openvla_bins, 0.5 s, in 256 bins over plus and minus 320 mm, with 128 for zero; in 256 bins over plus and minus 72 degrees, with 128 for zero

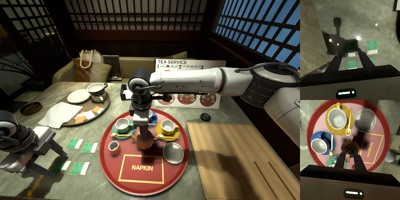R -26 143 481, 0 75 66, -5 66 -75, 30. L -377 257 439, 0 75 66, 5 -66 75, 63. Base. Camera 515, 0 -75 -66

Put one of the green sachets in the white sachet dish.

142 119 116 128 128 128 60 128 128 128 128 128 128 125 128 128 128
